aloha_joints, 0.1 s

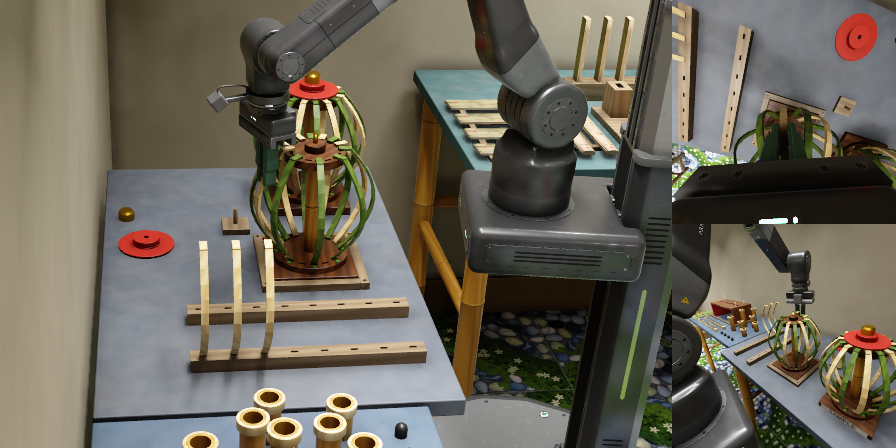R joints -24 36 89 0 55 -9, 522 136 951, -1 0 -100, 55 -84 -1, 10. Torso joints 471. Base. Camera 410 1807 1742, 0 -89 -46, -100 -2 5
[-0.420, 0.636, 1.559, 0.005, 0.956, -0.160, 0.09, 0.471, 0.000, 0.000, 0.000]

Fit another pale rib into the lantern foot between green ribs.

[-0.420, 0.641, 1.562, 0.009, 0.953, -0.163, 0.00, 0.471, 0.000, 0.000, 0.000]
